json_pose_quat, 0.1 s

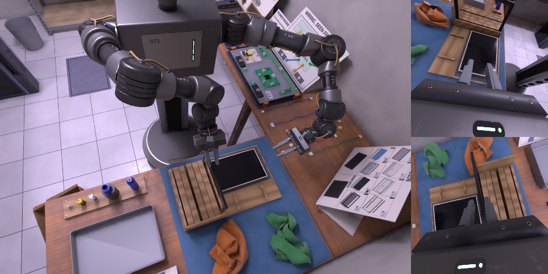R 528 79 210, 64 6 -77, 9 -100 0, 22. L 513 386 148, 12 -84 -53, -99 -14 -1, 28. Base. Camera 798 -79 977, -44 18 -88, 23 97 8
{"right": {"position": [0.528, 0.079, 0.210], "rotation": [0.015, -0.939, -0.043, -0.341], "gripper": 0.022}, "left": {"position": [0.513, 0.386, 0.148], "rotation": [0.317, 0.659, -0.574, 0.368], "gripper": 0.028}, "base": [0.000, 0.000, 0.000]}

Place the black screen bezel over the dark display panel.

{"right": {"position": [0.545, 0.081, 0.191], "rotation": [0.016, -0.939, -0.043, -0.342]}, "left": {"position": [0.514, 0.386, 0.148]}}
